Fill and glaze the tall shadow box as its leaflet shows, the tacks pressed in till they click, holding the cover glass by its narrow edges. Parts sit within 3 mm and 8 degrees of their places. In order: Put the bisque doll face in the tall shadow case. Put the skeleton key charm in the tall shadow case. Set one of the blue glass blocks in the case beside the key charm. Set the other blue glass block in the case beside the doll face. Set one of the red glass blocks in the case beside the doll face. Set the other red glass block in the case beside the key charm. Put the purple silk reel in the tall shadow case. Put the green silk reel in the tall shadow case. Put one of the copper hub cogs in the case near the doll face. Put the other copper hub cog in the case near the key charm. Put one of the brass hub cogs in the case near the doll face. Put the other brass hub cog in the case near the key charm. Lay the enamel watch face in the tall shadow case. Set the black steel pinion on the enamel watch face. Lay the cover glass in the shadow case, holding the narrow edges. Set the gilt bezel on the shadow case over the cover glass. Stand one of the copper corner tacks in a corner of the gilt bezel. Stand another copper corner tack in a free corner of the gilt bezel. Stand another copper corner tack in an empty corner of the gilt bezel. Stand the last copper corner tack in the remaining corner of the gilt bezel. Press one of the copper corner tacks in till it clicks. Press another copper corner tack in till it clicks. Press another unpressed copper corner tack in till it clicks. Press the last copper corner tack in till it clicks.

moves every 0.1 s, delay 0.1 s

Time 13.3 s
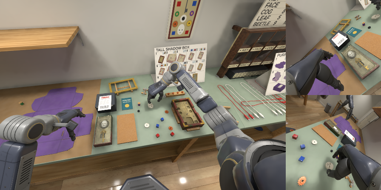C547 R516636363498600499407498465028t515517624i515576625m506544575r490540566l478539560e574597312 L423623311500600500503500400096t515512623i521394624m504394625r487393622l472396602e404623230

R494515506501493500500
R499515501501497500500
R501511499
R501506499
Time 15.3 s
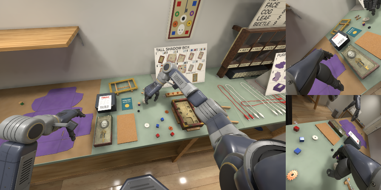C547 R512640367498600499409498459022t515521624i515572625m506544574r490540566l478539559e569596314 L423623311500600500503500400096t515512623i521394624m504394625r487393622l472396602e404623230

R484499517500511500500t500498500i500502500m500500501r500500501
R483500518500512500500r500500501l500500501
R486502514501509500500
R492505508501506500500
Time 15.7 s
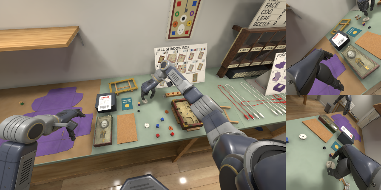C547 R506640374498600499404498473024t515520624i515574625m506544574r490540566l479539560e563594317 L423623311500600500503500400096t515512623i521394624m504394625r487393622l472396602e404623230

R497506503
R499505500
R500503499
hold
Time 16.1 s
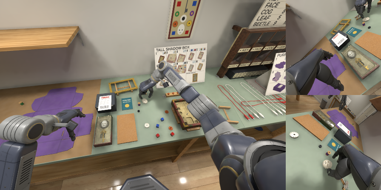C547 R504643376498600499403498476025t515519624i515574625m506544574r490540566l478539560e562594317 L423623311500600500503500400096t515512623i521394624m504394625r487393622l472396602e404623230

hold
hold
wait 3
R500503499
R499507499500498501500
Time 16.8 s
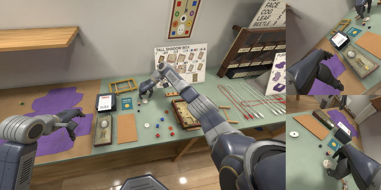C547 R504643376498600499403498476025t515519624i515574625m506544574r490540566l478539560e561594317 L423623311500600500503500400096t515512623i521394624m504394625r487393622l472396602e404623230

R499511499
R499512500501499500500
R499511499
R500509499e497498501
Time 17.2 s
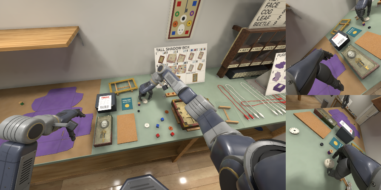C547 R503649376498600500403498474025t515519624i515574625m506544574r490540566l478539560e559595317 L423623311500600500503500400096t515512623i521394624m504394625r487393622l472396602e404623230

R501506499
R501502499
hold
R501500499
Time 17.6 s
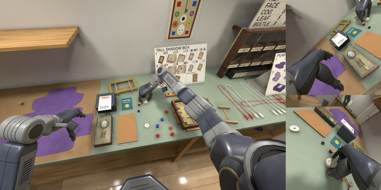C547 R503651376498600500403498474025t515519624i515574625m506544574r490540566l478539560e559595317 L423623311500600500503500400096t515512623i521394624m504394625r487393622l472396602e405623230

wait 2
Rt500504500i500497500
Rt500505500i500496500
hold
Rt500504500i500497500
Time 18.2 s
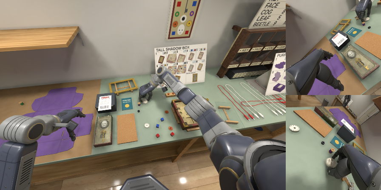C547 R503651376498600500403498474018t515524624i515571625m506544574r490540566l478539560e559595317 L423623311500600500503500400096t515512623i521394624m504394625r487393622l472396602e405623230

Rt500503500i500496500
Rt500503500
Rt500501500i500499500
Rt500505499i500495499m500500498r500500499l500500499
Rt500509498i501491498m500500497r500500497l501500497
hold
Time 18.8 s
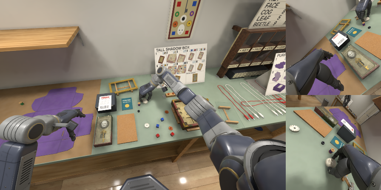C547 R503651376498600500403498474016t515526624i515569625m507544572r490540564l479539558e559595317 L423623311500600500503500400096t515512623i521394624m504394625r487393622l472396602e405623230

Rt500510498i501491498m500500497r500500497l501501497
R500495499t501510498m500500497r500500497l501501497
R500489499i501491498m500500497
R501480499m500500497r500500497l500500498
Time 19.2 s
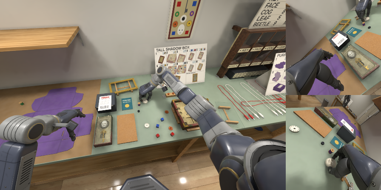C547 R503648376498600500403498474015t515526624i515569625m507544569r490540561l479540555e560595317 L423623311500600500503500400096t515512623i521394624m504394625r487393622l472396602e405623230

R502473498m500500497r500501497l500500498
R509470494500501500500
R517473489500502500500m500500497r500501497l500501498
R528484482500503500500e533509487
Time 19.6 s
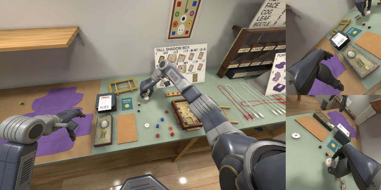C547 R509636373498600501403498476015t515526624i515569625m507544565r490541558l479540552e567594316 L424623311500600500503500400096t515512623i521394624m504394625r487393622l472396602e405623230

R538494477499505500500m500500497r500501498
R542499475499506501500
R542499474500505500500m500501498r500501499l500501499
R541499475500505500500
